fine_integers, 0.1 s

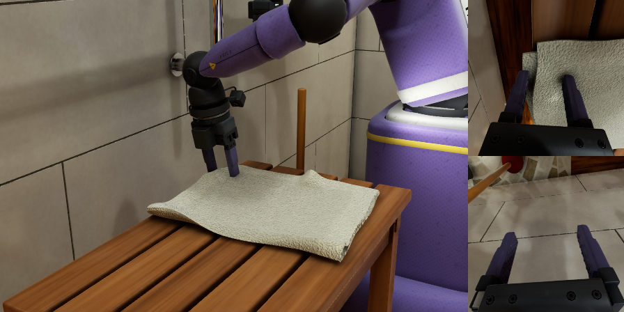R 370 72 644, 0 0 -100, 0 100 0, 68. L 297 378 469, -11 -14 -98, -99 9 10, 38. Camera -207 1156 808, 50 -80 -32, -85 -52 -2
37041,7207,64434,-19,31388,-27,6800,29718,37845,46903,20077,-21766,382,3814

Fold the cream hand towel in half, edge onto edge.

37043,7206,64411,-13,31401,-31,6800,29760,37823,46862,20076,-21762,395,3809
